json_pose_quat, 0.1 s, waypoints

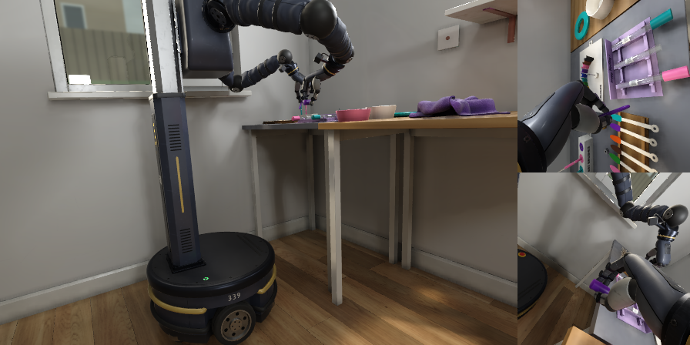R 408 -158 869, -6 32 -95, -19 93 33, 14, tips 15 30 124, 24 59 126, 6 59 125, -10 43 55, -22 42 51. L 561 115 890, 12 40 -91, -70 68 20, 0, tips 16 -38 125, 16 -56 126, 7 -45 62, -10 -42 56, -22 -42 51. Base. Camera -304 -1181 807, 41 89 -17, 90 -43 -6
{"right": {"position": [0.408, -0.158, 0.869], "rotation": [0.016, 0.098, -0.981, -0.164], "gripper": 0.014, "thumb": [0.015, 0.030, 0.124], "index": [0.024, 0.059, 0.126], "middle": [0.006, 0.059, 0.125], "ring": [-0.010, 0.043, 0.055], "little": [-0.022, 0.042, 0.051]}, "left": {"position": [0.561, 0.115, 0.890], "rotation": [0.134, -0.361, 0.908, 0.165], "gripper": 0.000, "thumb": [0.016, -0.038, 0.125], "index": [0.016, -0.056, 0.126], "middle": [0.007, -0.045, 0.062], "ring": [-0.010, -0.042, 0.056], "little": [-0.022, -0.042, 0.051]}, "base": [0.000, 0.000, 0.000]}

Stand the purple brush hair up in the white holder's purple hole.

{"right": {"gripper": 0.001, "thumb": [0.016, 0.042, 0.121], "index": [0.023, 0.052, 0.124], "middle": [0.006, 0.053, 0.123], "ring": [-0.011, 0.042, 0.056], "little": [-0.021, 0.041, 0.051]}, "left": {"position": [0.630, 0.168, 0.903], "rotation": [0.235, -0.430, 0.842, 0.228], "thumb": [0.017, -0.046, 0.122], "index": [0.017, -0.047, 0.123], "middle": [0.007, -0.044, 0.063], "ring": [-0.011, -0.042, 0.056], "little": [-0.021, -0.040, 0.052]}}
